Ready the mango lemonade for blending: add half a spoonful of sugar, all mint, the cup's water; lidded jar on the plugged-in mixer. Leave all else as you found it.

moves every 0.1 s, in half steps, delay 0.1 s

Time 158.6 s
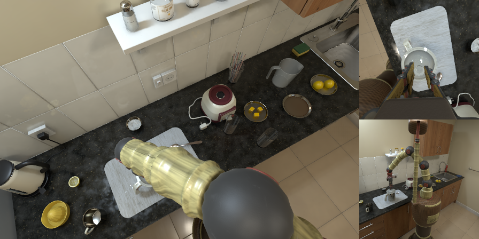C565 R451712289500600500474500597029e516571247

hold
hold
hold
R504500500
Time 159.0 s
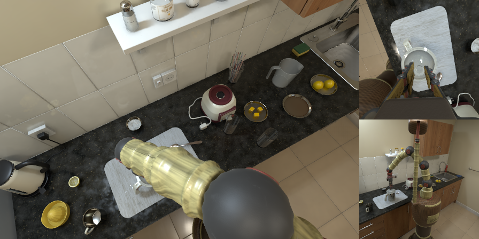C565 R451712289500600500474500597029e516571247

R504504500
R504508500
R504512500
R504516500
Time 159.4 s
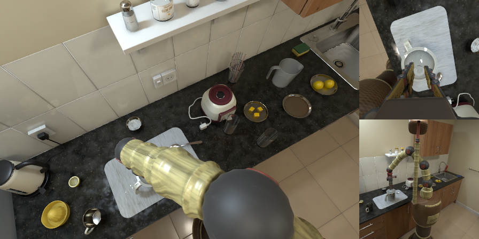C565 R451712289500600500474500597029e516572247

R504520500
R504524500
R504528500
R504530500
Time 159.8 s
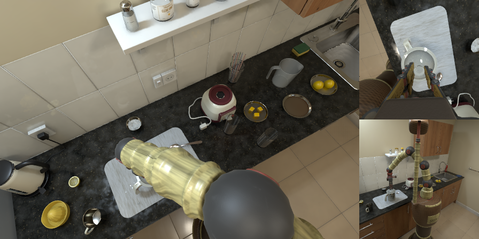C565 R451713289500600500474500597029e515572248

R504532500
R504534500
hold
R502498501
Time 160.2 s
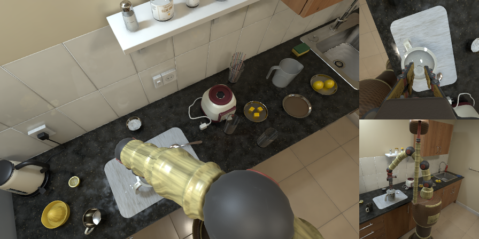C565 R451713289500600500474500597029e515572248

hold
hold
hold
hold
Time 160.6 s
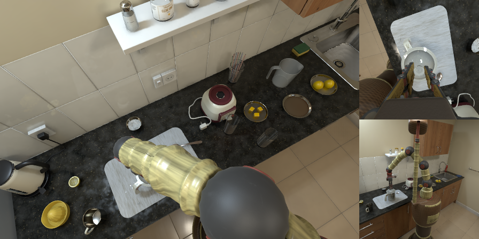C565 R451713289500600499474501596029e516572247

hold
hold
hold
hold
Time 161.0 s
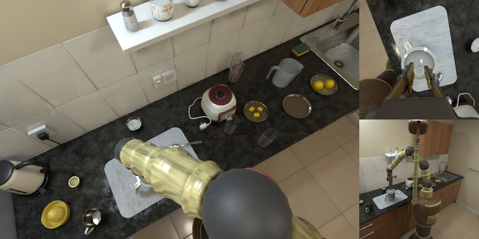C565 R451713289500600499474500596029e516572247

hold
hold
hold
hold
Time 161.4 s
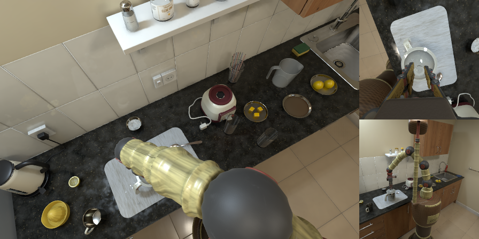C565 R451713289500600499474500596029e516572247

hold
hold
hold
hold
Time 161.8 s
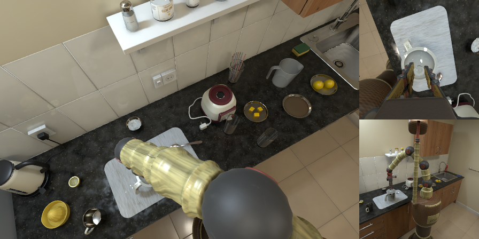C565 R451713289500600499474500596029e516572247

hold
hold
hold
hold
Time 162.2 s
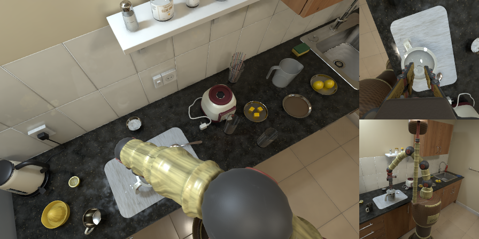C565 R451713289500600499474500596029e516572247

hold
hold
hold
hold
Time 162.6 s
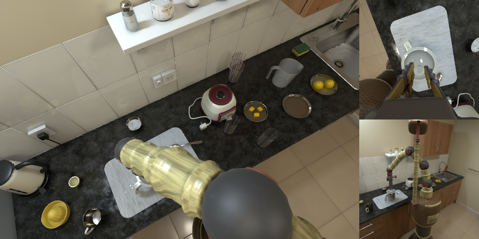C565 R451713289500600499474500596029e516572247

hold
hold
hold
hold
